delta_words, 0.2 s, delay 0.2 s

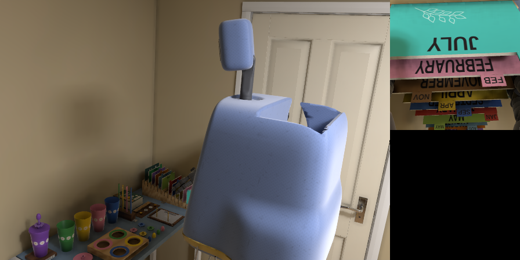R -18 930 2035, -56 77 30, -55 -7 -83, 152, tips 0 -91 175, 15 77 178, -15 93 176. Base. Camera 1034, 2 26 97, 100 -6 0

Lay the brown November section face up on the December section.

R right 0 close 17t500509502i500484501m500500500
